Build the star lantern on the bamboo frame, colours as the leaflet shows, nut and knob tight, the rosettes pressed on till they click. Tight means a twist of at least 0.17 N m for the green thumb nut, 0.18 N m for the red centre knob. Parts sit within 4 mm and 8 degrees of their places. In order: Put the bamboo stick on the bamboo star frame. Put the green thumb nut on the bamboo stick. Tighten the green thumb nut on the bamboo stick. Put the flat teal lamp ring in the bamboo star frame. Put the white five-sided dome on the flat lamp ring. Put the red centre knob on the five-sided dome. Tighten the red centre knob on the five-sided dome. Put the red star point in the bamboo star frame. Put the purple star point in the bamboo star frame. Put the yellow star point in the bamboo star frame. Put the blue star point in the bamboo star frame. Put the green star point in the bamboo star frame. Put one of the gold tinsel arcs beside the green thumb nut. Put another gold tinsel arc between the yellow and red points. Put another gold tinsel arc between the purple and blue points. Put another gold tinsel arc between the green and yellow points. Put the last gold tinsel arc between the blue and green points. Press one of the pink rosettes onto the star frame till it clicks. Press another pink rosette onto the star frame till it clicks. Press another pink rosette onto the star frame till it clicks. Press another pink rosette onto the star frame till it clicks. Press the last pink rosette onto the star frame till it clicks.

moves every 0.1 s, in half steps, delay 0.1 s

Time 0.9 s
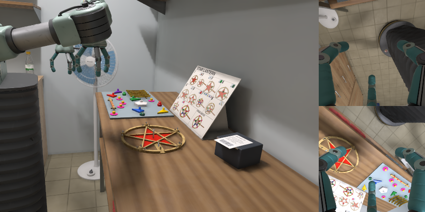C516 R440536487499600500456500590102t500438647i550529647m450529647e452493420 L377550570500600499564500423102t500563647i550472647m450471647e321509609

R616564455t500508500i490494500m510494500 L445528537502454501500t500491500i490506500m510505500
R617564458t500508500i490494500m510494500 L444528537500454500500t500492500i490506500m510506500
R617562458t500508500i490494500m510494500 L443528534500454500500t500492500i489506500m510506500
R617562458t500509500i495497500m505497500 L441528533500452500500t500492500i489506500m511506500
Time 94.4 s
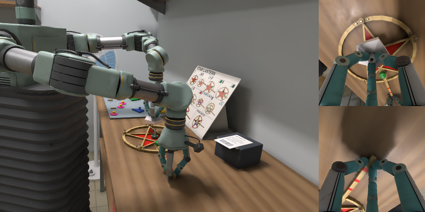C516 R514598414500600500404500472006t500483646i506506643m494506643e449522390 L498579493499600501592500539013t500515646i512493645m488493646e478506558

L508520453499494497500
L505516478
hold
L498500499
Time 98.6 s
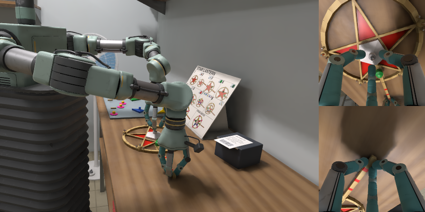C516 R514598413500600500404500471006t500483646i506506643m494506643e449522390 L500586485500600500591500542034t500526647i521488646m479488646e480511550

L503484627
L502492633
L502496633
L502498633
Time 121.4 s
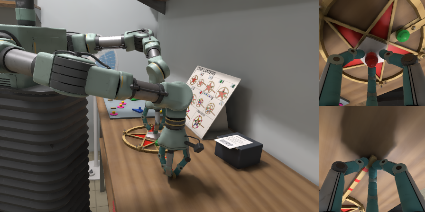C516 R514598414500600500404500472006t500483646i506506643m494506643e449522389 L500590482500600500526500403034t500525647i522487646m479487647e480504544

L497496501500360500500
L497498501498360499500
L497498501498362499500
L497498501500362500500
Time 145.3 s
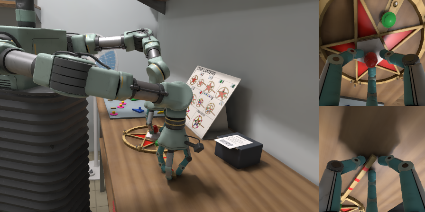C516 R514598414500600500404500471030t500476647i520512646m480512646e449523389 L500591482500600500460500409037t500527646i523487647m477487646e479503543

R497486501i501500500m499500500 L497488501
R497474501 L497474501
R492454503 L495456506
R487432504 L490440520498498499500
R467414517 L476440548500496500500
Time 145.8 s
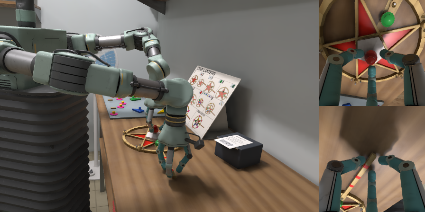C516 R514595414500600500404500471031t500476647i520512646m480512646e449521389 L500587482500600500460500409038t500527646i523487647m476487646e479501544

R439408532 L460452585500492500500
R410418551 L445472613500490500500
R389436561 L441486627500488500500
R379454567 L439494630500488500500
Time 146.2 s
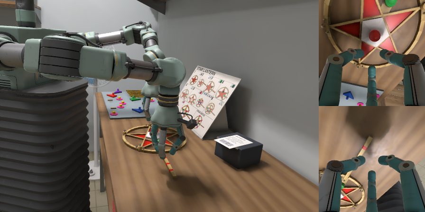C516 R506581418501600500404501471031t500476647i520512646m479512646e445511383 L494579493500600500463500407038t500527646i523487647m476487646e476495557

R375466567 L440498629502488501500
R374474569 L438500628502488501500
R372476568 L438498628502488501500
R371476570 L437500630500486500500
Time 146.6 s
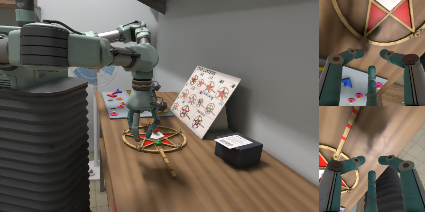C516 R486574429501600500404501471031t500476647i520512646m479512646e440506376 L484579515500600500470500405038t500527646i523487647m476487646e468494579

R371476570 L437498630500486500500e411528623
R373476570 L438500628500488500500e401550625
R373476570 L438498628502488501500e391558620
R374476569 L440498629502488501500e375564614
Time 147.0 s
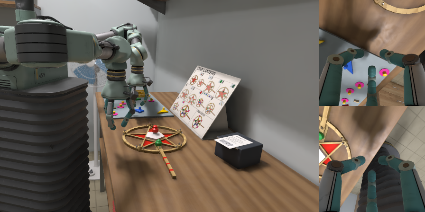C516 R465570441501600500404501471031t500476647i520512646m479512646e439505376 L474579537501600499477499403038t500527646i523487647m476487646e453498601

R372478568 L438500628502488501500e364566602
R382480561 L438500628502488501500e355574588
R394480554 L439498626502488501500
R419484542 L438498628502488501500
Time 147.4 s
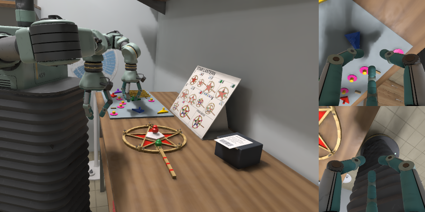C516 R444567453501600500404501471031t500476647i520512646m479512646e444504383 L464579559500600499484499401038t500527646i523487647m476487646e429510620

R437488531 L439498626502488501500e344582543
R462492519 L438498628502488501500
L438498628504488502500
L438498628504488502500
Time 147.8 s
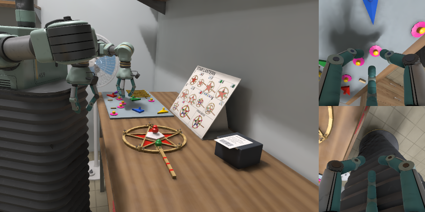C516 R432564459500600500404500471031t500476647i520512646m479512646e449504391 L454580581500600499491499400038t500527646i523487647m476487646e402525628

R496498498 L438498628502488501500e376530494
L440496629502488501500e382518490
L439498630503486499500e398508485
L439498630503488499500e412500483
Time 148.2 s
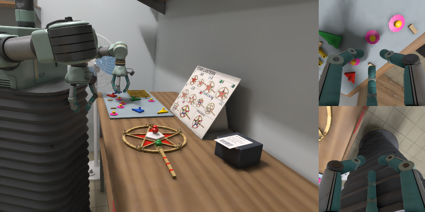C516 R431564459500600500404500471031t500476647i520512646m479512646e450504392 L444580603500600499498499400038t500527646i523487647m476487646e379531628

L440500629503488499500e421494483
L443506617502490501500e438496485
L452516601502490501500
L463526573502492501500
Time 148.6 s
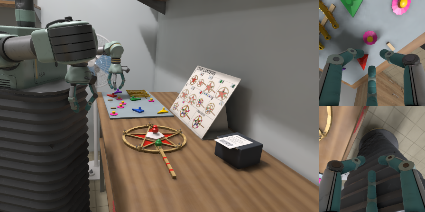C516 R431564459500600500404500471031t500476647i520512646m479512646e450504392 L434580625501600499505499400038t500527646i523487647m476487646e364531625

L477530546
L487524522
L494514508
hold
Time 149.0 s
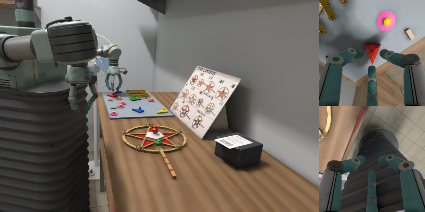C516 R431564459500600500404500471031t500476647i520512646m479512646e449504392 L429585635500600499509499400038t500527646i523487647m476487646e360532624

hold
hold
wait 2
L498496495
R499500497
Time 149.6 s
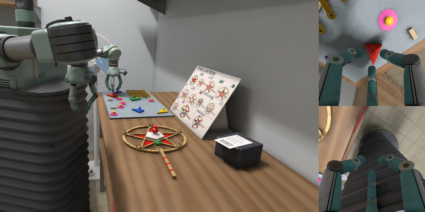C516 R431564459500600500404500471031t500476647i520512646m479512646e449504392 L429586635500600500509500400038t500527646i523487647m476487646e360532624

hold
hold
hold
L498498499i499501499
L497510496t500496500i495503499m504502500
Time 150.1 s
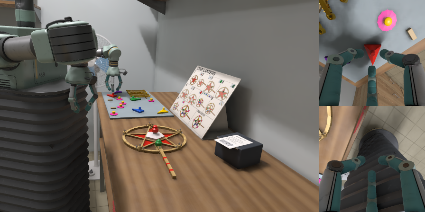C516 R431565459500600500404500471031t500476647i520512646m479512646e449504392 L429586635500600500509500400038t500527646i523487647m476487646e360532624

L496520496i496503500
L496528496t500496500i496502500m504502500
L496528496t500496500i496502500m504502500e502520496
Lt500496500m504502500
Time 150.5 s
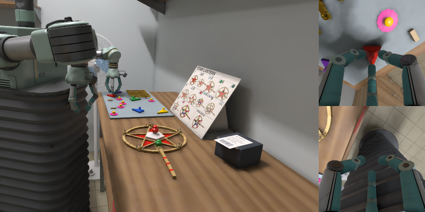C516 R431565459500600500404500471031t500476647i520512646m479512646e449504392 L429590634500600500509500400028t500522646i519489646m480489646e359533623

L496508498t500498500i497502499m503502499
Lt500495498i492504497m508505497
Lt500499499i498501499m502501499
Lt500496499i495503498m505503498
